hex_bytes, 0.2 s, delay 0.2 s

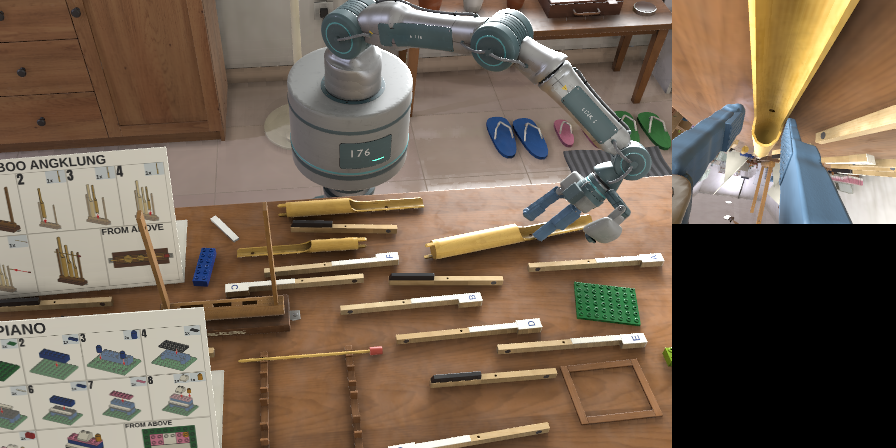R 448 1188 1089, -68 71 -19, 25 -2 -97, 49. Base. Camera 1959, -1 73 69, 100 1 0

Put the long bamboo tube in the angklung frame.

81B7F88198037F87FE806800800800
